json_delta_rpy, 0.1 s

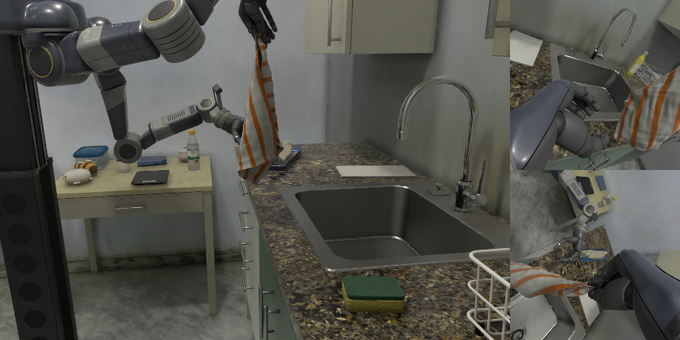R 544 -109 1361, 41 0 -91, -32 94 -14, 0, tips 13 47 123, 23 51 126, 2 48 125, -13 47 122, -28 49 109. L 521 43 1071, 0 -91 -42, -100 1 0, 38, tips 15 -20 124, 21 -73 125, 4 -73 125, -12 -73 122, -28 -76 110. Base. Camera 380 -1194 1334, 12 95 -27, 99 -13 -1

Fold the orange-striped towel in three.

{"right": {"position": {"x": -0.3, "y": 0.5, "z": 0.2}, "rotation": {"roll": -1.5, "pitch": -0.5, "yaw": 3.1}}, "left": {"position": {"x": 2.0, "y": 0.5, "z": 0.1}}}
